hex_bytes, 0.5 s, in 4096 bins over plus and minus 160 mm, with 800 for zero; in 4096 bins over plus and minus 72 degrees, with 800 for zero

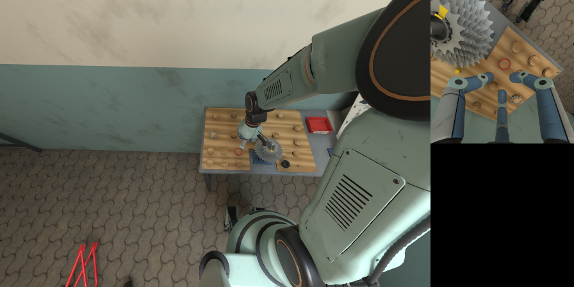R 137 579 315, 0 100 0, -100 0 -6, 32, tips 0 -25 145, 20 12 145, -20 12 145. Base. Camera 1507, 0 89 46, 100 0 0

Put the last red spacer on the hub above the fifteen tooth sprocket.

7BE8D9C1980D7FC800BB28007E880D82C81881A7DF818819800800800
